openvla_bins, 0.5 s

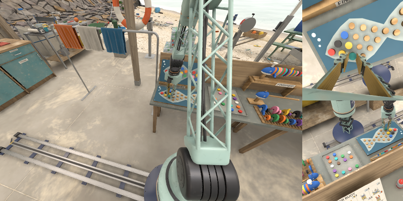R 182 -61 1020, -1 68 73, 73 51 -47, 30. Base. Camera 772, 0 -68 -73

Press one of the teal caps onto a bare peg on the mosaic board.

128 139 139 128 128 128 0 128 128 128
